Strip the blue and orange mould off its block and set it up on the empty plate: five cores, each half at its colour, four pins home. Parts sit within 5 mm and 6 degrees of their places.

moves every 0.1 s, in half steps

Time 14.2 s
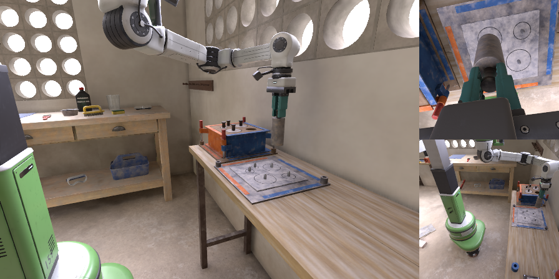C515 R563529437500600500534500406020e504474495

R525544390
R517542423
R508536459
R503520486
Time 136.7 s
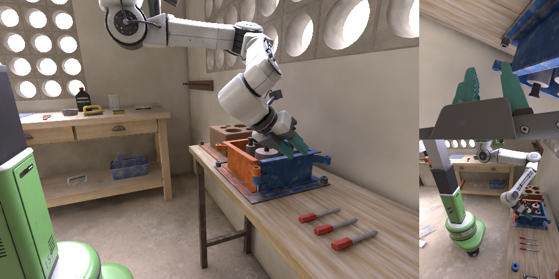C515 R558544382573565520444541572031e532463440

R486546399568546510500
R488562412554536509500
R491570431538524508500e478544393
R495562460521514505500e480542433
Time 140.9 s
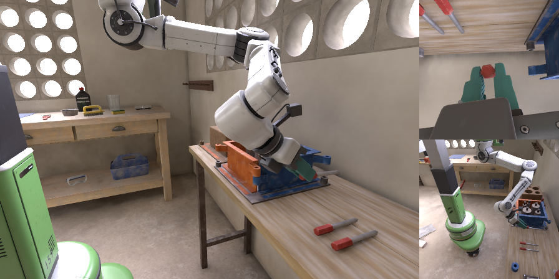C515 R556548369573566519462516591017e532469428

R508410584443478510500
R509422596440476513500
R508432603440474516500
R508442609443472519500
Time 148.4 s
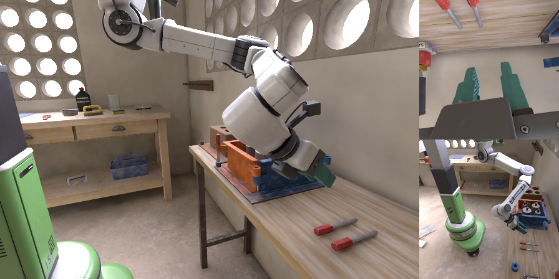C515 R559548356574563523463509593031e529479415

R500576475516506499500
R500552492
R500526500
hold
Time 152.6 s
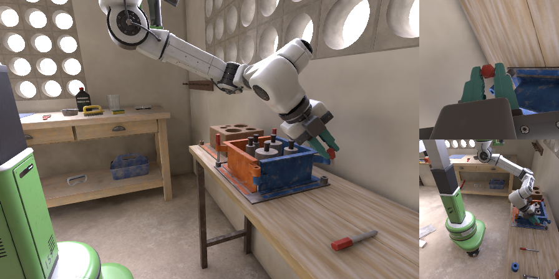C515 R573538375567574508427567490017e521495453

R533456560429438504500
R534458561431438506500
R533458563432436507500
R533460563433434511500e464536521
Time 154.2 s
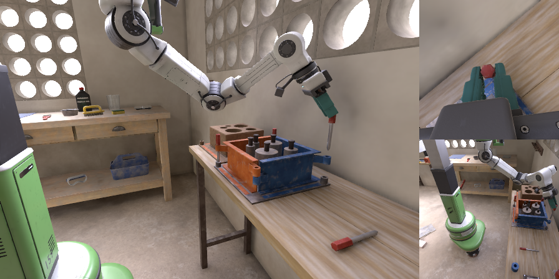C515 R590523407556582489482500402017e505511467

R500532500
R499528501
R499524501
R500520500
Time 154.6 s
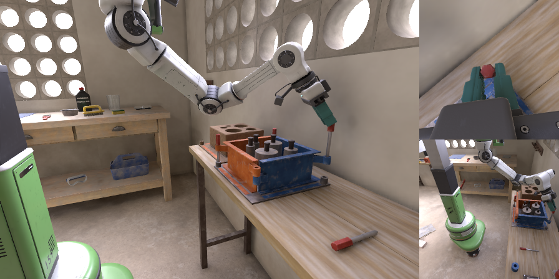C515 R590529408557582490482501402017e502515466

hold
hold
hold
R500516500
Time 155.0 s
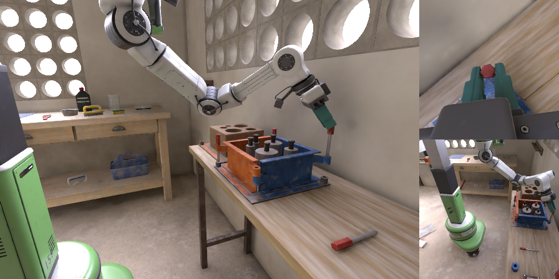C515 R590531407557582490482501402017e501516466

R500536500e487512501
R500552500
R499556501
R497554500
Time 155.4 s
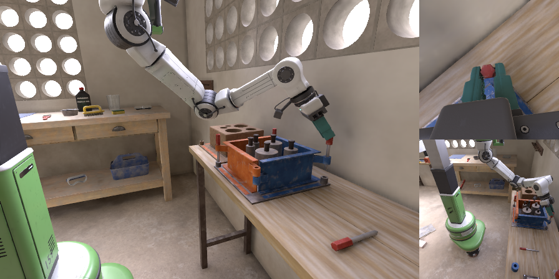C515 R590539407557582490482501402017e498520465

R497544500
R500534500
R500526500
R500516500
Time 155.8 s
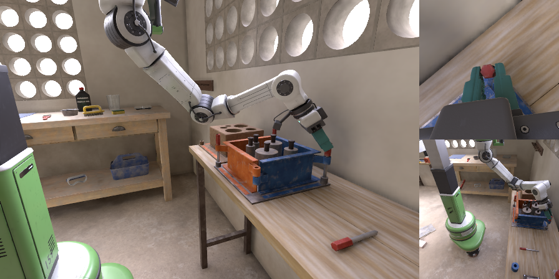C515 R590549407557582490482501402017e494523464

hold
R499502501501500501500
hold
hold
R500502500501500501514
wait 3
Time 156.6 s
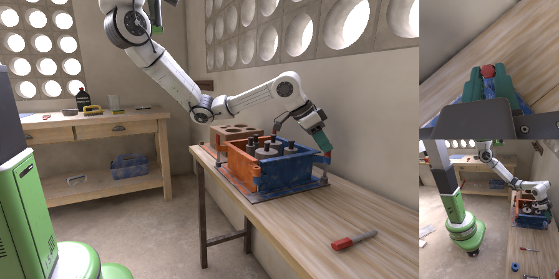C515 R590549407557582490481501402022e494523464

hold
hold
hold
hold
R500474500
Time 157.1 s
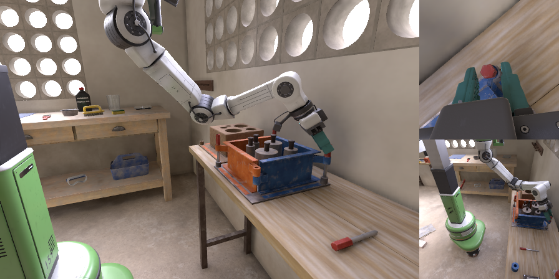C515 R590550407556582490482501402031e494523464

R497450497
R491450479504506499500
R481470454513514496500e524480496
R474492436531534492500
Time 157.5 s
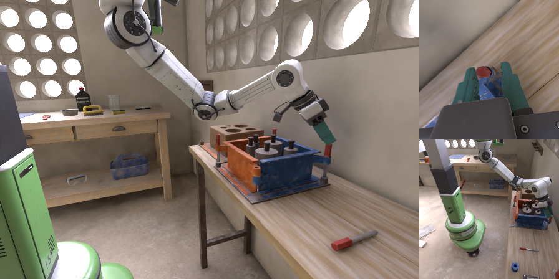C515 R588541403557582491477505403031e499519464

R470508426550552488500
R469518424561562486500
R470518429565566487500
R473518434568566490500e557446476
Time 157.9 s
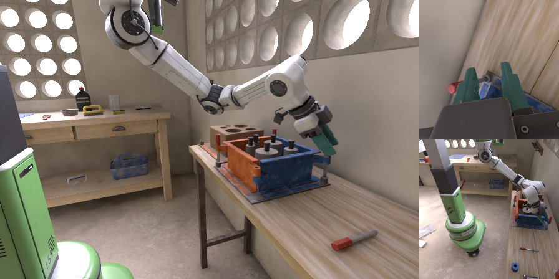C515 R582544388562578499443545431031e507513461

R473520434571564493500
R473520434572564494500
R472518433572562497500
R472518433572560500500
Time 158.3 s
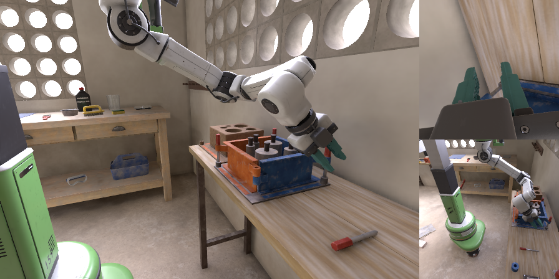C515 R577548374568573509427568494031e519501450

R473518432574560501500
R473518434576558504500
R472518433578556506500e528448390
R472518433578556509500
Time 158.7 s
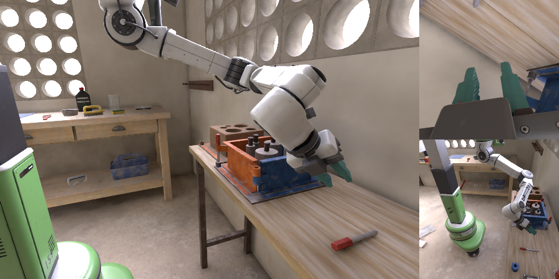C515 R571552359572567518437551559031e527490429

R472520433576554510500
R470528429569546511500
R469534427558538508500
R476536446537524506500
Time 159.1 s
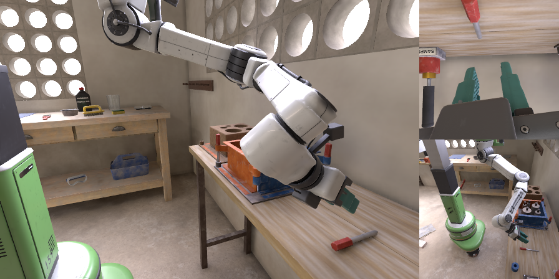C515 R565558345575561526462507592031e525486405

R485534470517510503500
R495520489
hold
R500500500
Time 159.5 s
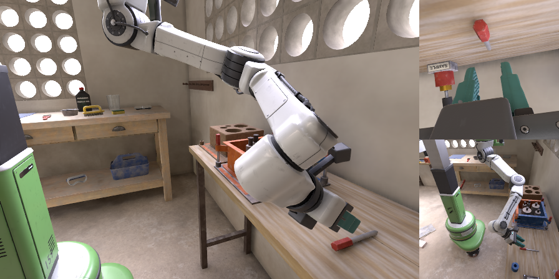C515 R563562341575560527466500594031e522488398

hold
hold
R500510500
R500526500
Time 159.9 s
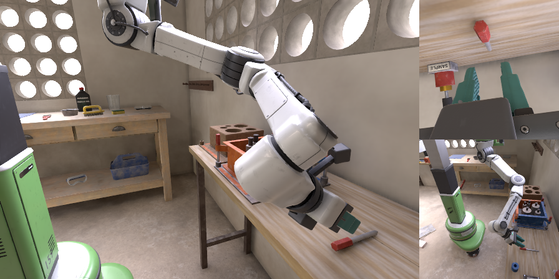C515 R563563340575560527466500594031e521489398

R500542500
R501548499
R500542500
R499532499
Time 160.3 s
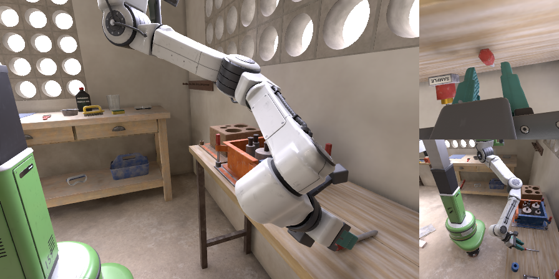C515 R563572340575560527466500594031e518494396

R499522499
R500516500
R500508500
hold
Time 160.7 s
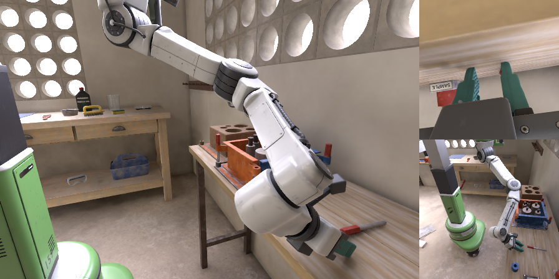C515 R563576340575560527466500594031e516496395

hold
hold
R500486500e506486500
R500472500
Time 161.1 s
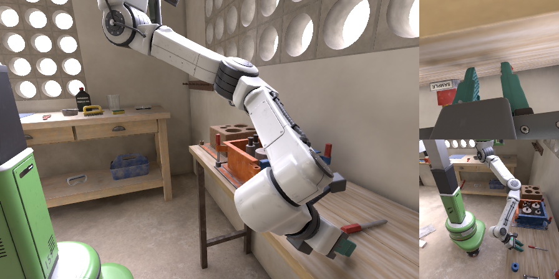C515 R563574340575560527466500594031e517495395

R500452500
R499442501
R500444500
R500462500
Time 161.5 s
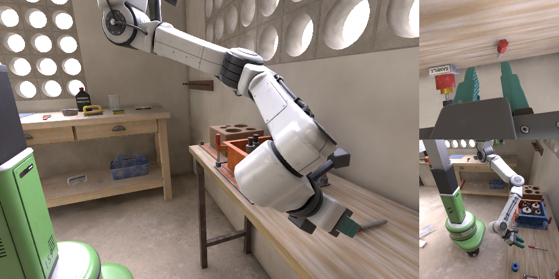C515 R563564340575560527466500594031e521489398

R500482500
hold
hold
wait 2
R514506512500502500500
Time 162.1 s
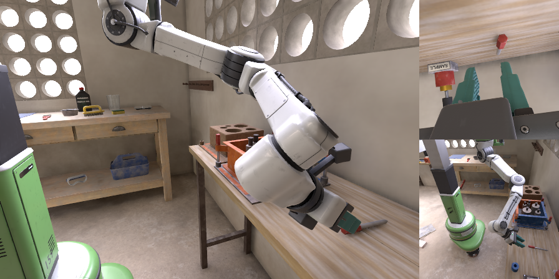C515 R563563340575560527466500594031e521488398

R529514527500506500500
R549524545500510500500
R556532552500514500500e517498553
R543538542500510500500e508506537
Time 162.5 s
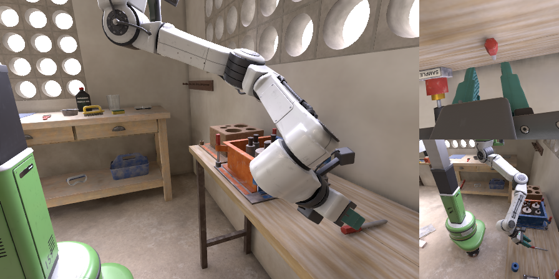C515 R572567348577560522473500596031e524489407

R524540522
R507538507500502500500
R501532501
R500518500
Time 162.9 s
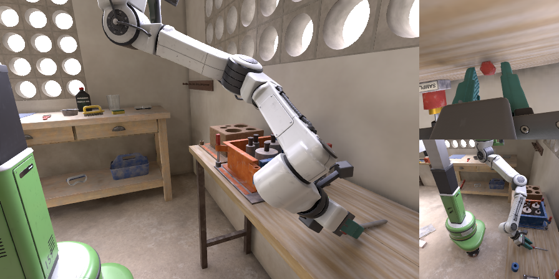C515 R575576351577560520475500597031e523492408

hold
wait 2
R500498500500500500469
hold
hold
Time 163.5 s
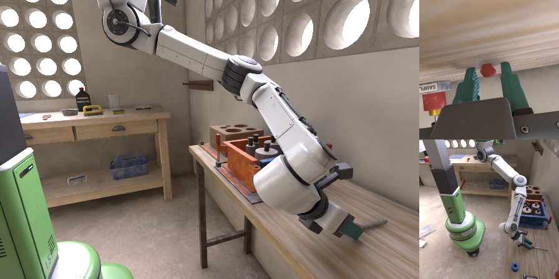C515 R575576351577560520475500597031e522493408

hold
hold
hold
hold
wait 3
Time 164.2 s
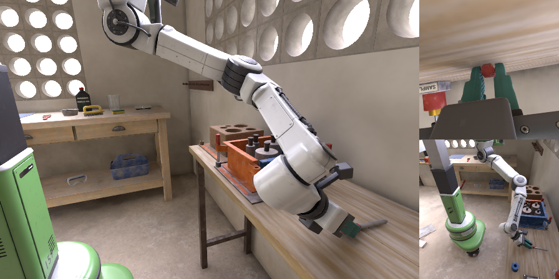C515 R575576351577560520475500597017e522493408

R500480500
R497458503499500501500
R487436515489496503500
R473426526474492502500
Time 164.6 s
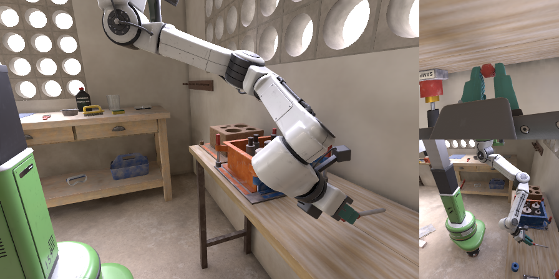C515 R573567353576562518473505596017e525489413

R460422539452482508500
R452428546432472513500e512486639
R450434549422466520500
R447436546422462525500
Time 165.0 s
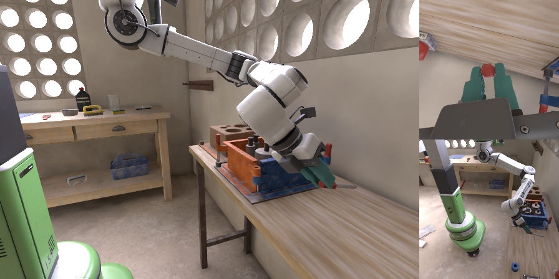C515 R563552363567574499453544576017e528486440

R447436546423458530500
R447438546427458534500
R447438546430456540500
R447436546431454544500
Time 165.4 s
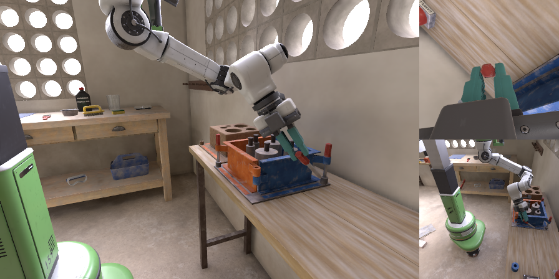C515 R553540371552583479426556536017e516495467

R447436546437452550500e421554579
R444434546442454553500e424550562
R443434547448454556500e427548548
R442438550454456556500e430546537
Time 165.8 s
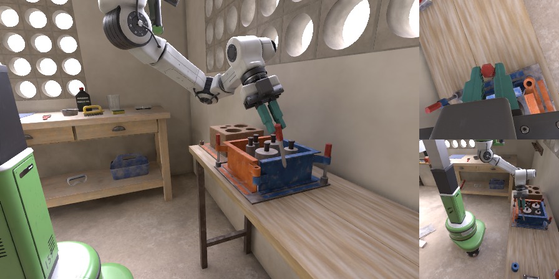C515 R540525382529584455405524482017e500506480

R447450549467468546500e437536533
R452468546478480532500e444526529
R467494532487488518500
R483514517494494508500
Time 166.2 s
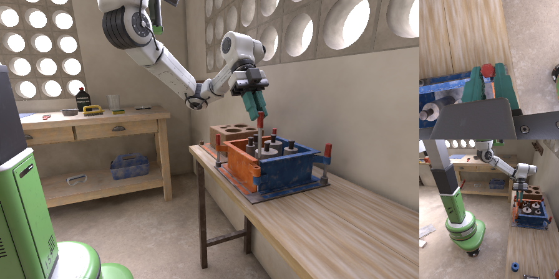C515 R532521391520582446406501467017e488512486

R493514504
R497506500
hold
hold
hold
